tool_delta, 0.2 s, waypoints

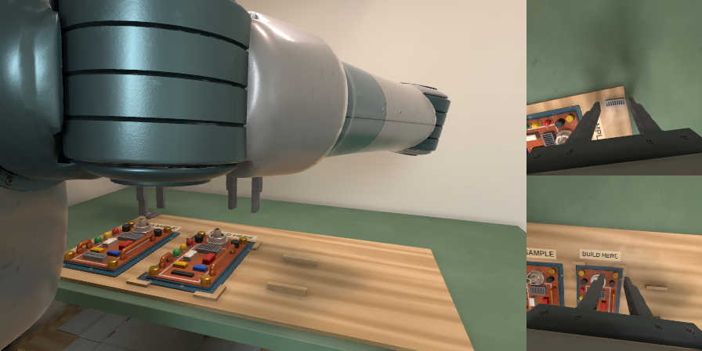R -38 223 750, -1 100 0, 93 0 -36, 45. L -304 292 931, 0 100 0, 34 0 94, 65. Base. Camera 328, 1 20 98, 100 -3 0

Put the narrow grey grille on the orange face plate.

R531539495499500502499 L500500501500500500500 B500500500
